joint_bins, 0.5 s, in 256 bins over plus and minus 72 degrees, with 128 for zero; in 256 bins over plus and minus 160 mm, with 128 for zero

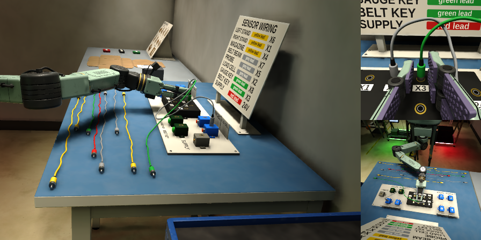R joints 48 99 -91 110 -161 61 88, 933 58 73, 98 0 -20, 0 -100 1, 20. Torso joints 519. Base. Camera 655 -1184 397, 21 92 -32, 98 -19 9

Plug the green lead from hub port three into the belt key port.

139 145 158 131 207 146 91 42 127 128 128 128
